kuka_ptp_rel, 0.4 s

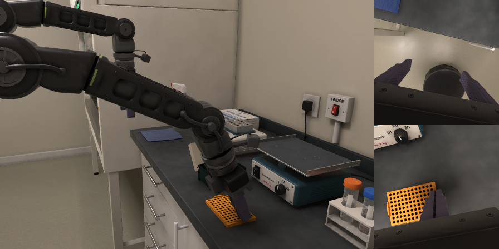R joints -12 58 -27 60 5 40 -6, 762 -228 26, 41 0 -91, 0 -100 0, 2. L joints -22 35 -31 68 -3 80 -3, 591 245 189, 0 0 -100, 0 -100 0, 110. Torso joints 595. Camera 416 -726 412, 36 89 -27, 93 -38 0

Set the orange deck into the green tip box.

R: PTP_REL {A1 -1.74, A2 -1.25, A3 -2.15, A4 2.69, A5 -0.26, A6 -1.32, A7 3.65}
R: GRIP(0.0)
